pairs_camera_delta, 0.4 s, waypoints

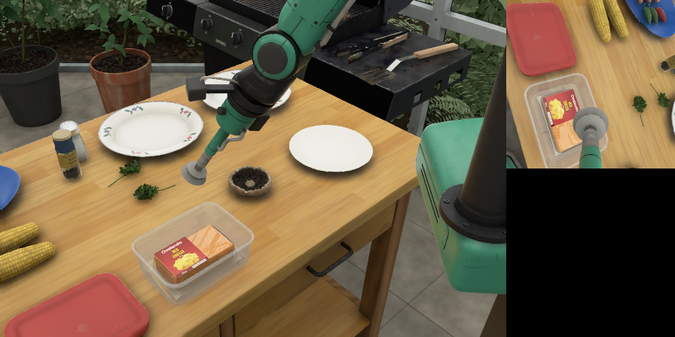R -97 10 854, -50 60 63, -39 -80 46, 40. Camera 733, 0 -80 -60

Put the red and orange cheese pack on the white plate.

position x=+0 y=+78 z=+59 rotation rx=+0.0 ry=-0.1 rz=+0.0
